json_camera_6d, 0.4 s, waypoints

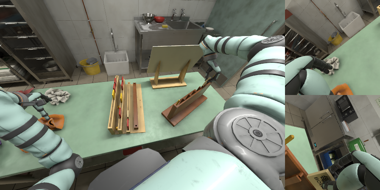R 404 -93 587, -16 76 63, 59 58 -56, 3, tips 13 30 104, 21 46 105, 6 47 105. L -405 57 407, -4 64 77, 48 69 -55, 81, tips 13 10 103, 18 -89 104, 3 -90 105. Base. Head -29 46. Camera 604, 4 -64 -77
{"right": {"position": [0.404, -0.093, 0.587], "rotation": [0.793, -0.278, 0.543, 0.589, 0.582, -0.561], "gripper": 0.003, "thumb": [0.013, 0.030, 0.104], "index": [0.021, 0.046, 0.105], "middle": [0.006, 0.047, 0.105]}, "left": {"position": [-0.405, 0.057, 0.407], "rotation": [0.878, -0.343, 0.334, 0.477, 0.687, -0.548], "gripper": 0.081, "thumb": [0.013, 0.010, 0.103], "index": [0.018, -0.089, 0.104], "middle": [0.003, -0.090, 0.105]}, "base": [0.000, 0.000, 0.000], "head": [-0.499, 0.800]}

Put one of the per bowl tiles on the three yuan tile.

{"right": {"position": [0.406, -0.087, 0.598], "rotation": [0.809, -0.223, 0.545, 0.556, 0.593, -0.582], "gripper": 0.000, "thumb": [0.015, 0.044, 0.100], "index": [0.019, 0.039, 0.103], "middle": [0.005, 0.041, 0.102]}, "left": {"position": [-0.405, 0.057, 0.407], "rotation": [0.878, -0.343, 0.334, 0.477, 0.686, -0.549], "gripper": 0.081, "thumb": [0.013, 0.010, 0.103], "index": [0.018, -0.089, 0.104], "middle": [0.003, -0.090, 0.105]}, "base": [0.000, 0.000, 0.000], "head": [-0.499, 0.800]}
